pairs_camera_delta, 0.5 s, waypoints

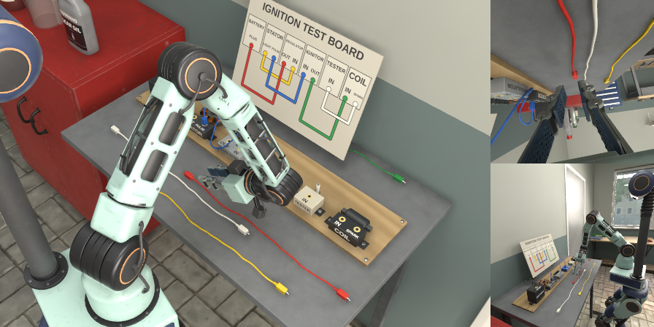R -90 31 1411, -61 -6 79, -65 62 -45, 24. Base. Camera 1123, 0 -68 -74

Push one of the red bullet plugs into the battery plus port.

position x=+1 y=+14 z=+2 rotation rx=-0.5 ry=-2.0 rz=+6.3
